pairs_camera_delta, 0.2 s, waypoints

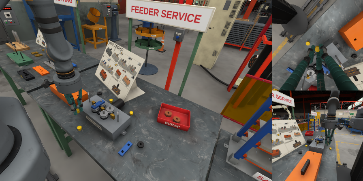R -290 96 639, -6 79 60, -79 -41 45, 19. Base. Camera 1385, 7 -80 -60

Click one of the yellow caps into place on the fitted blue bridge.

position x=+36 y=-31 z=-8 rotation rx=-0.1 ry=-0.2 rz=+0.1 grip=-10 | base forward=+0 left=+0 turn_left=+0.0
